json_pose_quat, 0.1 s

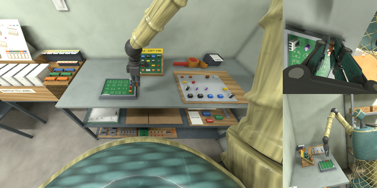R 612 -8 104, -1 -2 -100, -100 8 0, 13. Base. Camera 127 -6 554, 65 -5 -76, -7 -100 0
{"arm": {"position": [0.612, -0.008, 0.104], "rotation": [0.007, 0.677, -0.735, 0.004], "gripper": 0.013}, "base": [0.000, 0.000, 0.000]}

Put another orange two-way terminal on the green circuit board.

{"arm": {"position": [0.609, 0.036, 0.103], "rotation": [0.004, 0.678, -0.735, 0.002], "gripper": 0.000}}
